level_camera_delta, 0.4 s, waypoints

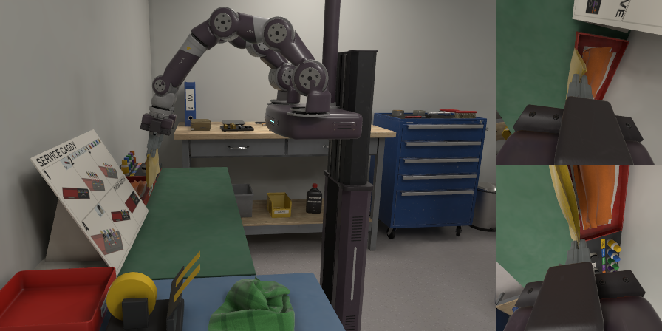R -339 262 1481, -23 97 -2, -97 -23 -11, 3. L -318 258 1297, -24 97 -2, -97 -24 -9, 3. Base. Camera 431, 0 22 97, 100 -1 0

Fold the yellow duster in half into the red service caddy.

R450504495500500512499 L450504495499500512499 B500500500
